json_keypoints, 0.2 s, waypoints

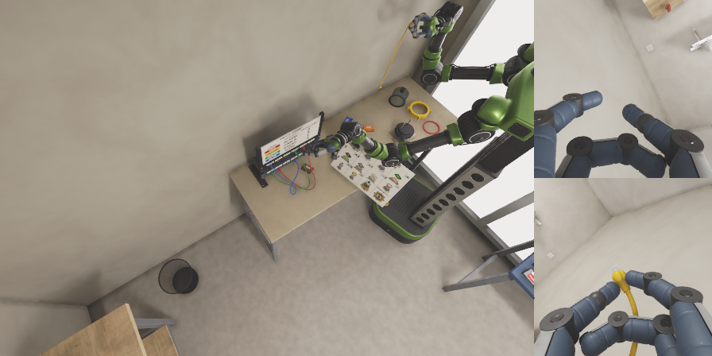R 554 140 1699, 44 82 36, 38 -53 76, 0, tips 0 -12 146, 12 11 147, -12 -22 98. L 559 819 1451, 54 81 -22, -64 57 52, 0, tips 0 8 145, 12 -29 147, -12 22 97. Base. Camera 186 1391 2552, 34 -29 -89, -72 -69 -5
{"right": {"points": [500.8, 40.9, 1656.2, 550.0, 145.0, 1691.6, 557.5, 134.3, 1706.7], "thumb": [0.0, -11.7, 146.2], "index": [11.5, 10.8, 147.2], "middle": [-11.5, -21.7, 97.6]}, "left": {"points": [493.6, 721.9, 1477.6, 552.2, 824.9, 1456.0, 565.0, 813.5, 1445.6], "thumb": [0.0, 8.2, 145.0], "index": [11.5, -29.2, 146.9], "middle": [-11.5, 21.6, 97.2]}, "base": [0.0, 0.0, 0.000]}

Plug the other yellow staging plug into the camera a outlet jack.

{"right": {"points": [501.8, 38.6, 1656.2, 551.0, 142.7, 1691.5, 558.5, 132.1, 1706.7], "thumb": [0.0, 0.2, 141.9], "index": [11.5, -7.0, 139.1], "middle": [-11.5, -22.0, 96.8]}, "left": {"points": [494.4, 720.0, 1478.4, 552.9, 823.1, 1456.8, 565.9, 811.4, 1446.2], "thumb": [0.0, 8.0, 144.9], "index": [11.5, -28.6, 146.9], "middle": [-11.5, 21.6, 97.0]}, "base": [-3.1, 8.4, -0.001]}
